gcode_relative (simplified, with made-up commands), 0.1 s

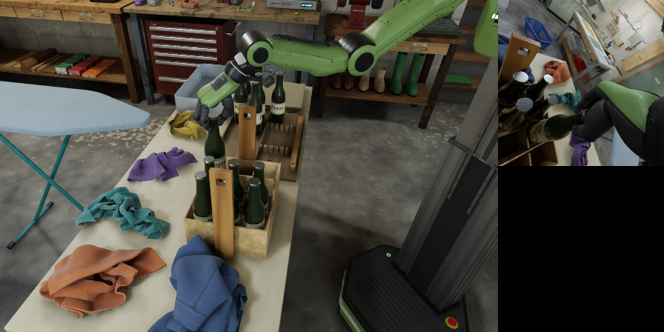R 733 -273 308, 3 -24 -97, 100 8 1, 21, tips 16 29 124, 25 65 126, 7 64 125, -10 43 56. Base. Camera 966 481 773, -32 -72 -61, -92 40 1

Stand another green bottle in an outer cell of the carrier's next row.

G91 G1 X-0.2 Y-0.1 Z-10.0 A0.0 B0.0 C0.0 S6.1
